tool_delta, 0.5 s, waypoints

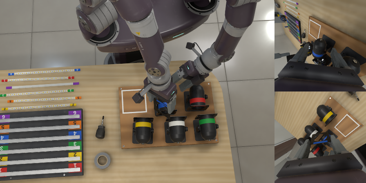R 92 1008 258, 12 95 -28, -77 27 58, 69. L 154 1097 348, -62 72 -32, 74 67 7, 74. Base. Camera 1203, 1 96 28, 100 -1 0

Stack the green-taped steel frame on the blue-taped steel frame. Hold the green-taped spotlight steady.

R508524499514488574489 L500500500500500500500 B500500500
